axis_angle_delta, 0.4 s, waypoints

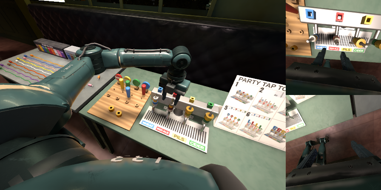R 309 -368 383, 0 0 -100, 0 -100 0, 110. L 470 124 195, 1 0 -100, -4 -100 0, 47. Base. Head 32 45. Camera 99 43 586, 60 37 -71, 52 -85 0

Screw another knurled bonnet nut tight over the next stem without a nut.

right position: 0.0 0.0 0.1; rotation: -0.88 0.46 -0.07 0.1
left position: -5.1 12.6 -4.5; rotation: -0.01 0.00 1.00 25.2
base: 0.0 0.0 0.0
head: -0.1 0.0
